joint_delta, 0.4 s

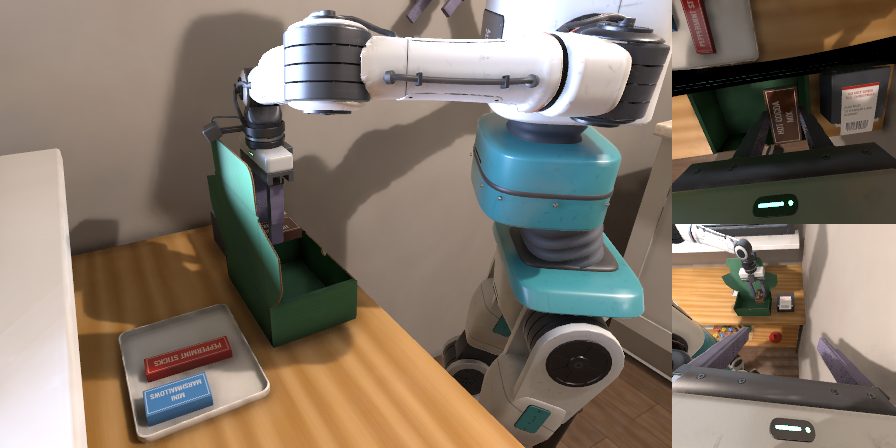R joints 72 147 -43 124 -19 79 144, 229 -365 462, 55 48 -68, 53 -83 -15, 128. L joints 94 20 -106 85 95 -73 102, 503 68 118, 3 -4 -100, 61 -79 5, 54. Torso joints 388. Base. Camera 268 812 524, 13 -88 -46, -99 -15 0

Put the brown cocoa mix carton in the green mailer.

L495499498500494505501498 B500500500
